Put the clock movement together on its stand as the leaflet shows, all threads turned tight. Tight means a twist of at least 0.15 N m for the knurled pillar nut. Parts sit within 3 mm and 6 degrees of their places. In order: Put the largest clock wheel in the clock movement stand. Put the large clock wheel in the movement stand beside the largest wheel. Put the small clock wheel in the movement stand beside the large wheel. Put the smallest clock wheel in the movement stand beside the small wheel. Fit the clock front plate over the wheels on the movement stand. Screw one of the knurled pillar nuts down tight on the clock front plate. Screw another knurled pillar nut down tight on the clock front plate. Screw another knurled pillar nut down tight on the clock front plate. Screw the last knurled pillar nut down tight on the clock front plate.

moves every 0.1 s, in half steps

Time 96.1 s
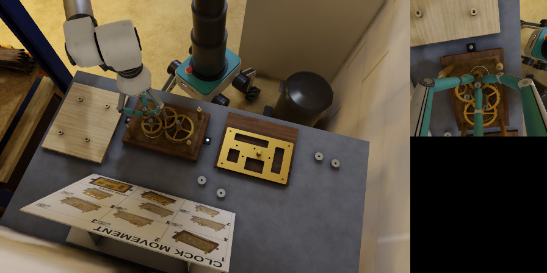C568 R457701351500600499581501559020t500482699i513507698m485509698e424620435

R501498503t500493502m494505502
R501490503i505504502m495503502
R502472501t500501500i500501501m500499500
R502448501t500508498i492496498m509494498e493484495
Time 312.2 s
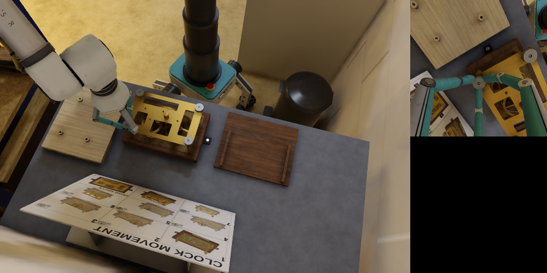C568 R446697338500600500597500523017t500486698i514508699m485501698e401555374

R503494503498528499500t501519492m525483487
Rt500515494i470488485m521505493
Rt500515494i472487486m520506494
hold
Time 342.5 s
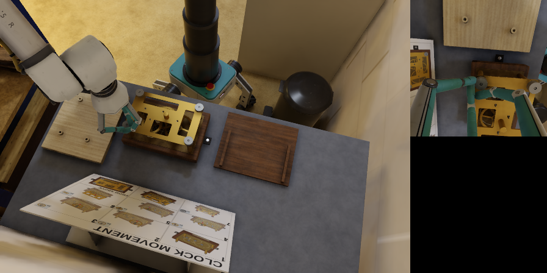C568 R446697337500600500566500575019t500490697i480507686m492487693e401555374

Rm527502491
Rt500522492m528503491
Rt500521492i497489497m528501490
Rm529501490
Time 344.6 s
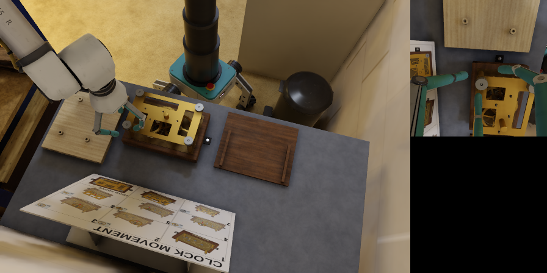C568 R445695337500600499566501575059t500470699i543524701m475514699e400554375

R510414491486484503500t500494500i489495498m494504500
R518406479472466505500t500493500
R525414467459448509500i500501500e495452542
R531434459450436516500e502466525
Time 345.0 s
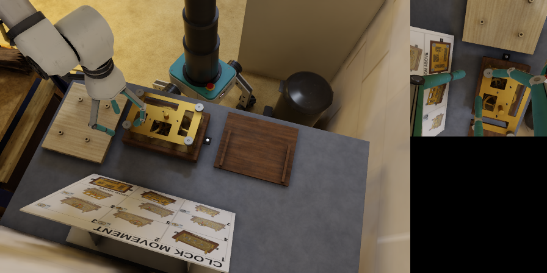C568 R447681333498599485553513584059t500464699i532518699m469518699e400544383

R532448455447432523500e502482510
R533460453444430530500e502502496
R534466451443432537500
R536466446443436541500
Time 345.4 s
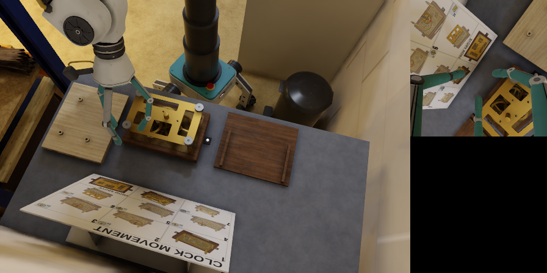C568 R452673323496589454512546588060t500463699i532518700m469518699e400543384

R536464441444442544500
R537462438451452540500
R537464439462464534500
R530470450475478524500
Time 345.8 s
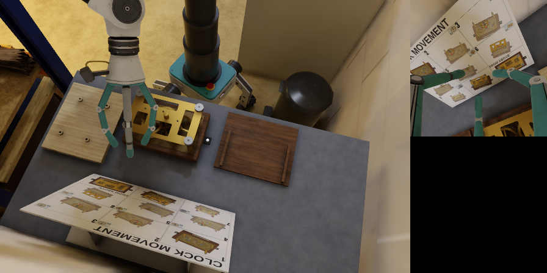C568 R458666311496571429474568569060t500463699i532518700m469518699e401550378

R519476465486488513500
R512486481
hold
R502496501
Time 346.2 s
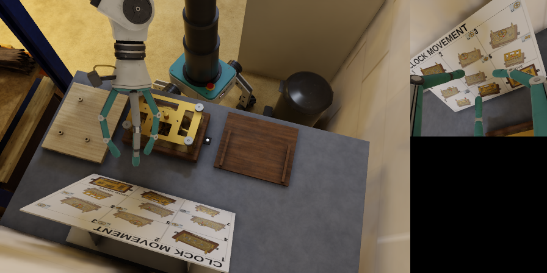C568 R461663305496566425466570563060t500463699i532518700m469518699e402552375

hold
hold
hold
hold
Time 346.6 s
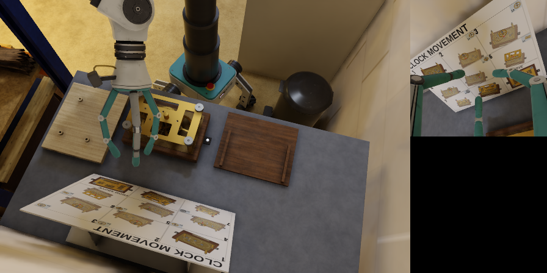C568 R461663305496566425466570563060t500463699i532518700m469518699e402552375

hold
hold
hold
hold
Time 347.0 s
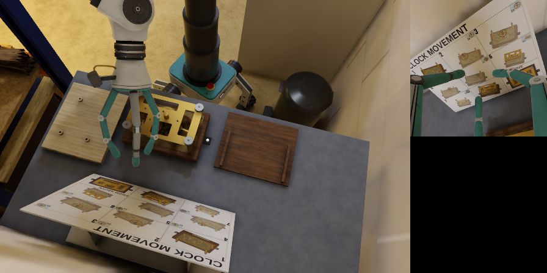C568 R461663305496566425466570563060t500463699i532518700m469518699e402552375

done
